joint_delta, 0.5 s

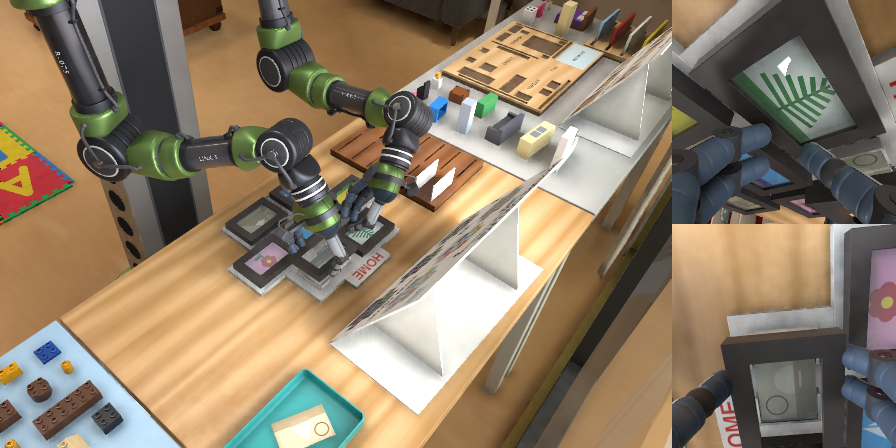R joints -21 0 111 -15 -74 -157, 498 -90 62, -1 0 -100, -100 4 1, 69, tips 0 -41 145, 12 45 146, -12 45 146. L joints -6 7 95 -136 82 -24, 482 47 47, -34 -37 -87, 74 -67 0, 19, tips 0 19 146, 12 -17 147, -12 -17 146. Torso joints 592. Base. Camera 924 -625 839, -41 57 -71, 79 61 4

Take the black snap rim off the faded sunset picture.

R567437583484467523485t500543485i500463492m500463493 L521500570502550550501t500500500i500499501m500501500 B500500500
